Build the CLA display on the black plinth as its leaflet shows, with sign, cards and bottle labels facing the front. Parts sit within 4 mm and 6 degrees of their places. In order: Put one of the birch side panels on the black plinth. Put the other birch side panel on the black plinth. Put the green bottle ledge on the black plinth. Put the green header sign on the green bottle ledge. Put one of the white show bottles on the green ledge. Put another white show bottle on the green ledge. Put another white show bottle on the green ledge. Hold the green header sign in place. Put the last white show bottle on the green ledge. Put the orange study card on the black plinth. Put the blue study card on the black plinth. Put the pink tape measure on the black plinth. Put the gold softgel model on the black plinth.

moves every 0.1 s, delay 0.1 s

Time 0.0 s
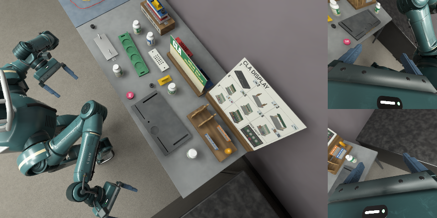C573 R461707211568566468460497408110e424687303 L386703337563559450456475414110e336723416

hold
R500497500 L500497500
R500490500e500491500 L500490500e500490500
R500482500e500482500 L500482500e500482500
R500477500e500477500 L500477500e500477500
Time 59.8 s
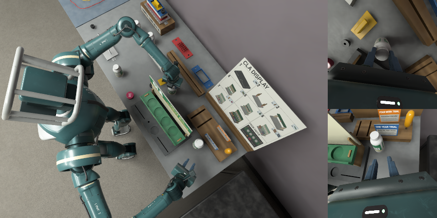C573 R531762254545569557579499439028e446705183 L509773369504600509590500455035e454684404

hold
L500490500
L499479499
L499464497
L498455495
L497448494
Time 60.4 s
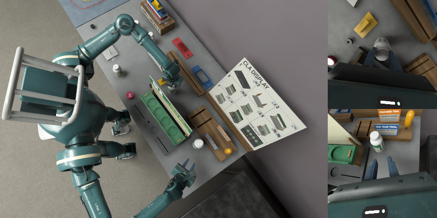C573 R531762254545569557579499439028e446705183 L509765368504600509590500455035e452680405

L497445494
L497444494
L497444493
L496444492500501500500e490473493
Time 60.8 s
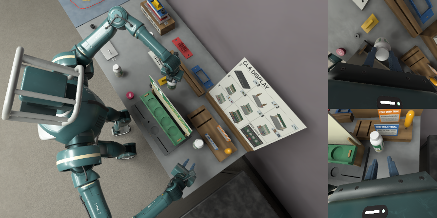C573 R531762254545569557579499439028e446705183 L508743366504600509590500456035e448669405

L496445491
L493445490500502500500
L489447489500503500500
L486447486500504500500
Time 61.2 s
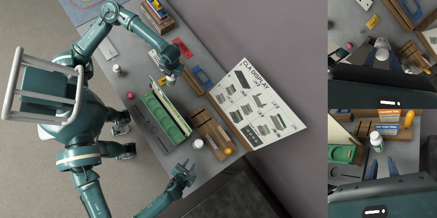C573 R531762254545569557579499439028e446704183 L506720362504600509589500454035e444659403

L482450483500505500500
L479452481500507500500
L476454480500508501500
L474455479500508501500
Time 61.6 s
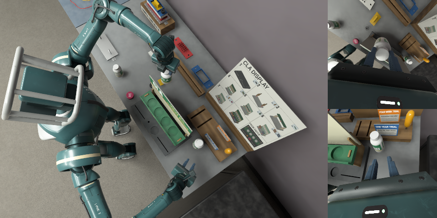C573 R531762254545569557579499439028e446705183 L499699356505599509586500448035e439651400

L472457477500509501500
L471458476499509500500
L471460476499510500500
L469468476500512501500e488484488
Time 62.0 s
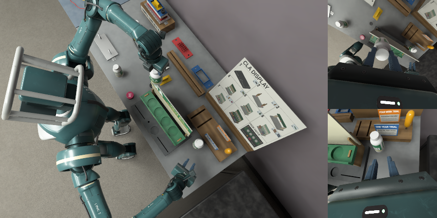C573 R531762254545569557579499439028e446705183 L488681347505600507578500438035e434644395

L470484476500514501500e490488492
L479513483500514501500
L490540493500512500500
L499554501500509500500
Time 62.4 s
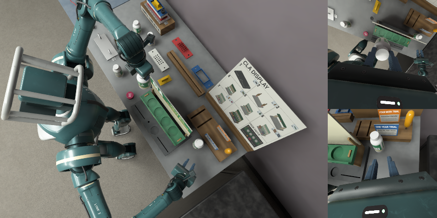C573 R531762254545568558579499439028e446704183 L476674337506600506566501424035e430639393

L502556503500507500500
L503555503500506500500
L504556503500506500500
L504555504500507500500e511518509
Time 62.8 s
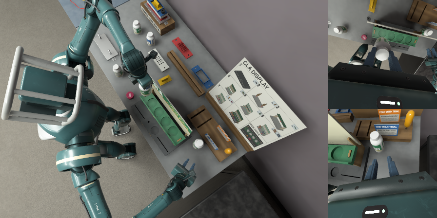C573 R531762254545569557579499439028e446704183 L476697338507600506556501417035e434647400

L504555504500507500500
L503555503500506500500
L503554503500506500500
L503549503500506500500
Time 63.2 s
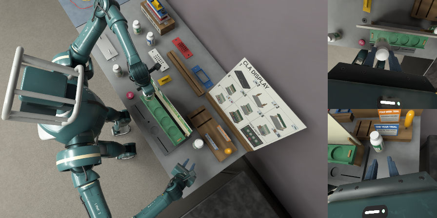C573 R531762254545569557579499439028e446705183 L478721339507600505548501412035e440655403

L503542503500505500500
L501530502500503500500
L500518501
L500507500
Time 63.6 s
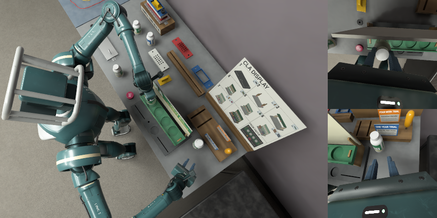C573 R531762254545569557579499439028e446705183 L479739340507600505542501409035e445663404

hold
hold
L502506499500500499500
L503513499499500499500
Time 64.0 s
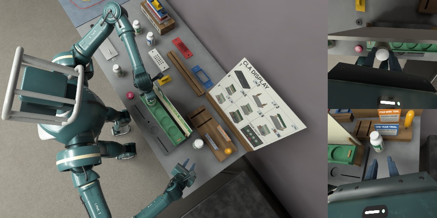C573 R531762254545569557579499439028e446705183 L479741340508600505541501409035e445663404

L502517499e505506498
L501515500e504504498
L500512500
L499510500
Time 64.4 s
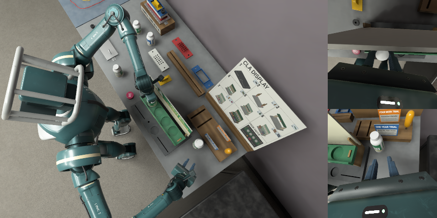C573 R531762254545569557579499439028e446704183 L479747340508600504541500409035e447666403

L500506500
hold
hold
L500500500500500500517
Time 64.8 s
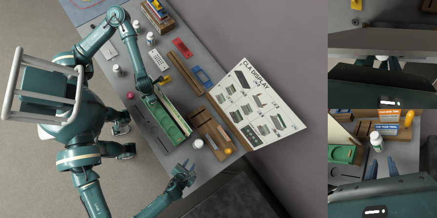C573 R531762254545568557579499439028e446704183 L479749340508600504541500409035e448667403

hold
hold
hold
R500500500
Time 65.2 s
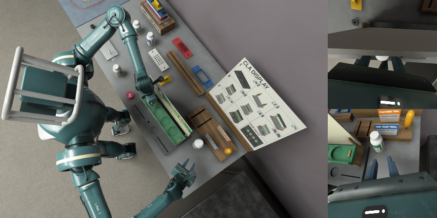C573 R531762254545569557579499439028e446704183 L479749340508600504541500409052e448667403

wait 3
R501500501499503501534 L499490500
R502499502498507502500 L498480499
R504498503496512503500 L497469500500501499500
R505498503496515504500e509495504 L494463504
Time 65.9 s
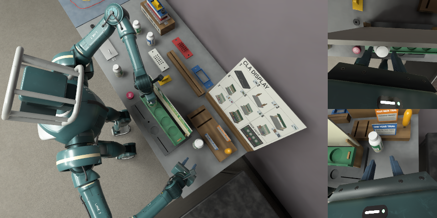C573 R532762254547570553575499434045e447704183 L479744340508600504541500409052e447665403

R505498503496517505500 L488462515501504497500
R506497503496519505500 L482465527503507495500
R505497504495519505500 L479469536503509493500
R505496504496519505500 L481471540503509492500e453496535
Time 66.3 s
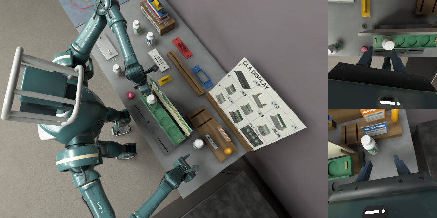C573 R534761256553577536557500418062e451703185 L473728347515599505535500406052e437659410

R505497504497519506500 L489474545504507490500e451502535
R504497504497519507500 L499477548505505487500e453510533
R504497504497519507500 L513483549505502485500e461516528
R504497504498518506500 L525488549505499484500e469518522
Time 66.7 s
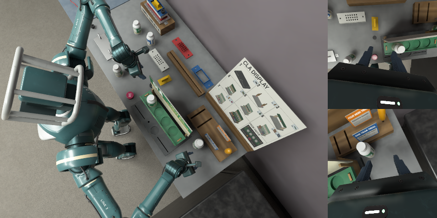C573 R536760257553583518533499406062e458703190 L471718366531595508526500403052e418660425

R504498504499518507500 L533494546505497484500
R504498504499518507500 L537499543505497484500
R503498505499518507500 L536507543505498484500
R503498505499518507500 L532515543505500485500
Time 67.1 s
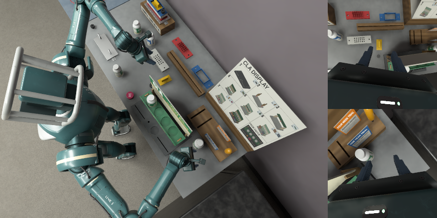C573 R538759259548588503507500400062e466703197 L484716385551584515528500404052e408668433

R503497505500519507500 L526524542504502487500
R502497506501518507500 L521530540503504489500
R502497506501518507500 L515536537503506491500e476529511
R502497506501518507500 L511539535502507492500e475532509
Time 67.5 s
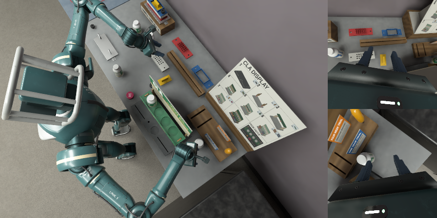C573 R539758261538592493481500402062e473703204 L494726402566574516524500403052e401680439

R503496506502518506500 L508539532501507492500
R503497506503518506500 L506537529501507493500
R502497506503518506500 L505529522501506495500
R502498506503518506500e510496517 L503520515501504497500
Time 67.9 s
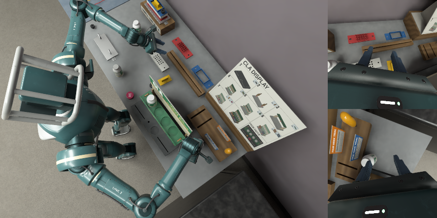C573 R540756264526596487456500410062e478702211 L497741414574567510514500401052e391692442

R502497507504519506500 L502510507
R502497507504519506500 L501504502
R502497507504518505500 L500501500
R503497508505518505500
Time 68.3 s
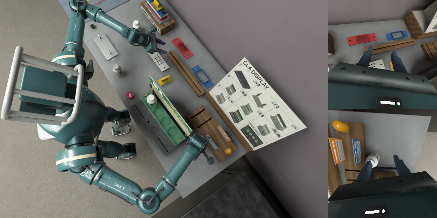C573 R541755266514598487434500425062e482701218 L498745417575565509512500401052e390694442

R503496508505518505500
R503497508506518504500
R503497508506518503500
R503497508506518503500
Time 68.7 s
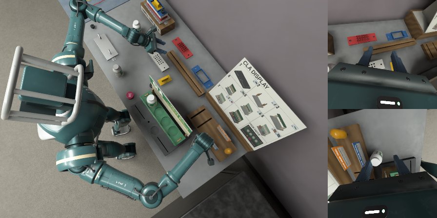C573 R542754270505600492416500445062e484702223 L498745417575565509512500401052e390694442

R503496508506518503500
R504496509506518503500
R504497508507518503500
R504497509507518502500
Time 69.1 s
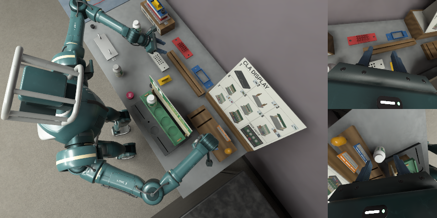C573 R544752273500600500405500469062e485702226 L498745417575565509512500401052e390694442

R504497509507518501500
R504498509507517501500
R504504508506514500500
R503510506504511500500
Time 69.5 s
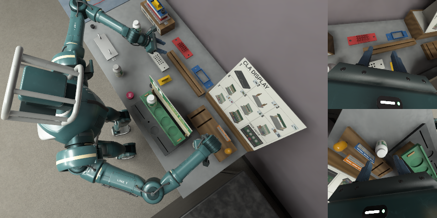C573 R545751277500599511400500494062e486703226 L498745417575565509512500401052e390694442

R502512504
R501509503
R500505501500500500500
R500502500
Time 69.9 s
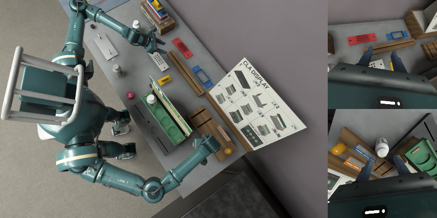C573 R546755278500599513400500501062e486705227 L498745417575565509512500401052e390694442

hold
hold
R500510501500499500500
R500520502
R500529503501498500500
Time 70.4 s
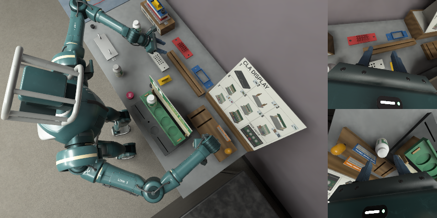C573 R546757279500599513400500500062e486706227 L498745417575565509512500401052e390694442

R501530504
R500528504
R500522504
R500513502
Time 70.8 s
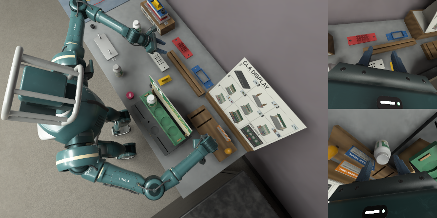C573 R546769280500599514400500499062e485711229 L498745417575565509512500401052e390694442

hold
hold
R500499500500500500460
R500499500500500500460
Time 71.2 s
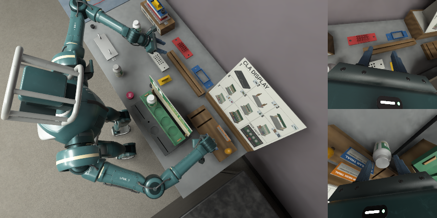C573 R546772280500599514400500499062e485713229 L498745417575565509512500401052e390694442

R500500500500500500460
R500500500500500500460
R500500500500500500460
hold
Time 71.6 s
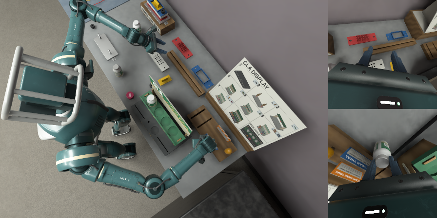C573 R546772280500599514400500499036e485713229 L498745417575565509512500401052e390694442

hold
hold
R501492499500498500500
R502485497500495500500
R503482495500489500500
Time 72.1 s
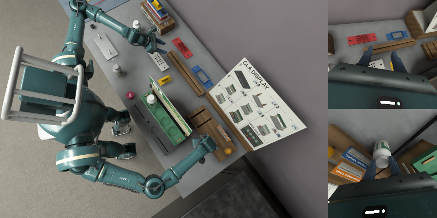C573 R547770280500599514400500497035e485712229 L498745417575565509512500401052e390694442

R504485493500484500500
R505486493500481500500
R505488492500480500500
R502487492500480500500
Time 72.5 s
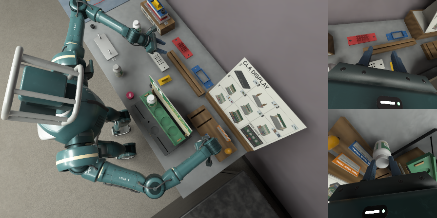C573 R548764277497599514403500474035e486709230 L498745417575565509512500401052e390694442

R498486492500480500500
R493485492500480500500
R489483492500480500500
R485480492500480500500
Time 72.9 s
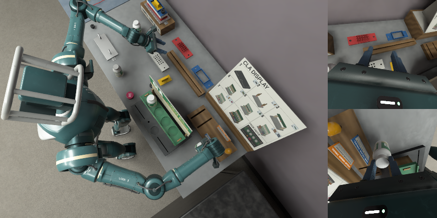C573 R547758274493599512415500447035e486706230 L498745417575565509512500401052e390694442

R481479493500480500500
R477478493500480500500
R474477493500480500500
R473476493500480501500
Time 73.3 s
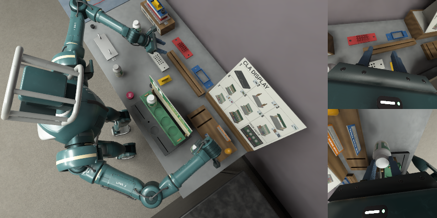C573 R538750271490599510434501425035e484703223 L498745417575565509512500401052e390694442

R473476494500480501500
R473477494500480501500
R473478495500480500500
R473479499500480500500e493487489
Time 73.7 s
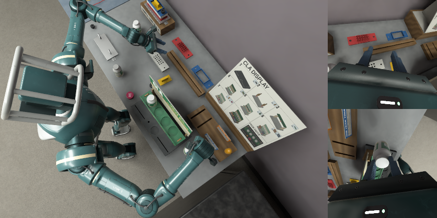C573 R527740269487599506458500409035e481700216 L498745417575565509512500401052e390694442

R473481505500480501500e496483494
R473486513500480501500e499486499
R473490520500480500500e502486505
R474494529500480500500e505487511
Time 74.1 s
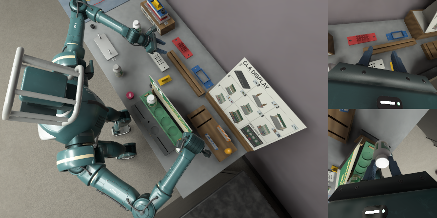C573 R516733272486599502486500401035e479695212 L498745417575565509512500401052e389695442

R474499537500480501500e510493520
R474502545500480501500e514498529
R474505549500481500500e515499535
R474506551500481500500e514500538
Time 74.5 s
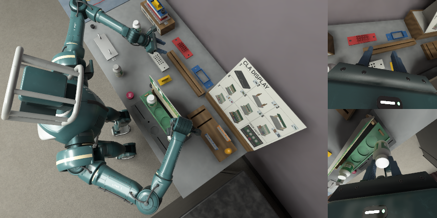C573 R505733288486599498515500401035e483691220 L498745417575565509512500401052e390694442

R475506551500481500500e513499543
R475507552500481500500
R475507551500481500500
R477507547501483500500
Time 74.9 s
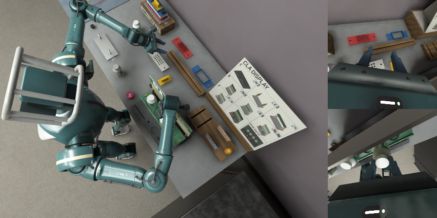C573 R495736310487599494542500409035e489691238 L498745417575565509512500401052e390694442

R480507540501485500500
R487507526501490500500
R494507513500495500500
R499505504
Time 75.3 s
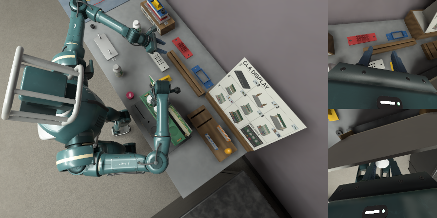C573 R488739324488599492558500418035e490692254 L498745417575565509512500401052e390694442

hold
hold
hold
R499506500501499500500
R499513500501498500500
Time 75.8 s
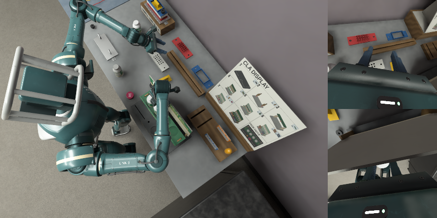C573 R488740325488599492558500419035e490693255 L498745417575565509512500401052e389694442

R499516500
R500514500
R500512500
R500510500
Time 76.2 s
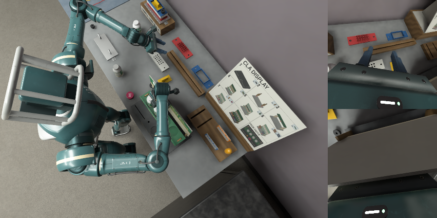C573 R488746325488599492559501420035e490696255 L498745417575565509512500401052e389694442

R500506500
hold
hold
R500500500500500500517
hold
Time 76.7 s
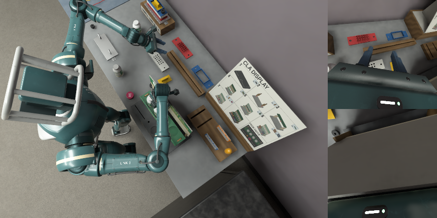C573 R488748325488599492559501420035e490697254 L498745417575565509512500401052e389694442

hold
hold
hold
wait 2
R501490501 L497501504500497500510
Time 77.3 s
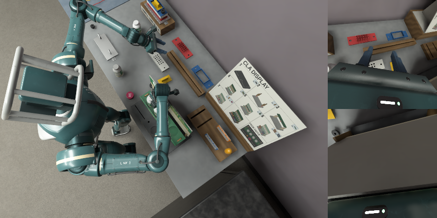C573 R488748325488599492559501420052e490697254 L498745417575565509512500401052e389694442

R502480501 L493501510500493500500
R504470500501499499500 L488502516500487501500
R506468496502498498500 L485503521499484501500
R511479484506497493500 L483504523499482502500
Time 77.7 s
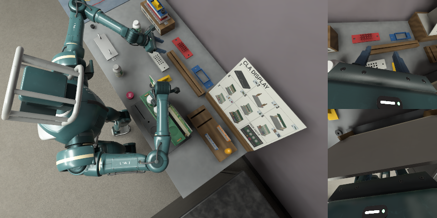C573 R489741325489599493560501420052e490693255 L496746421574565516521500402062e388695442

R514497472509496489500 L482505524499481502500
R517509465511496487500 L482504523500480502500
R518514464512495487500 L481504524500480502500
R519516466512495487500 L481504524499481502500
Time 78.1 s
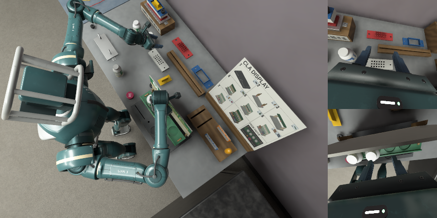C573 R494737315503600504564501423052e489692239 L488747430565567534547500412062e385697442

R521518467512495487500 L480504524499481501500
R523519469512495487500 L480504523499480501500
R525520470512495487500 L480505523499480502500
R528521472513495488500 L481505523498481502500
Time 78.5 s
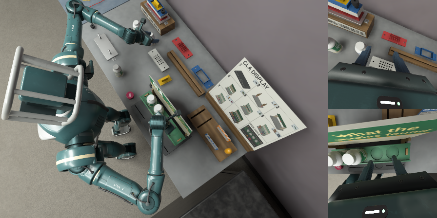C573 R502744301521595522570501428052e481699216 L480749441552569550569500428062e384697442

R530522473513495488500 L480504523498481501500
R530522473513495488500 L480504522499480501500
R530522473514495488500 L480504523499480501500
R529521475514495489500 L480504522498481501500
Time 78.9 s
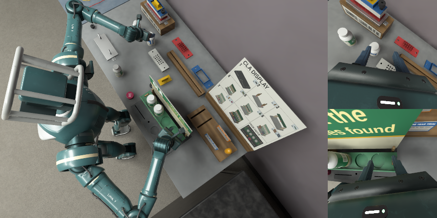C573 R514753290535585540575501434052e468706198 L472751450536571561587499450062e383698442

R527519477513495490500 L480504522498481501500
R521515482510497492500 L480504521498480501500
R515510486507498494500 L480504521498480501500
R508505493 L480504521498481500500
